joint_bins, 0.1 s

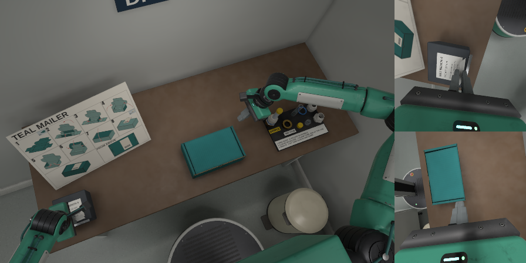R joints 98 52 -113 103 109 -56 -49, 574 -218 186, 0 38 -92, 100 2 0, 0. L joints 98 85 -122 116 75 -63 -55, 445 475 106, 10 0 -99, -99 0 -10, 7. Torso joints 701. Base. Camera 270 161 1163, 30 -19 -94, -36 -93 8

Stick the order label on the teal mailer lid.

128 128 128 128 128 128 128 1 128 130 128 130 127 128 128 0 128 128 128 128
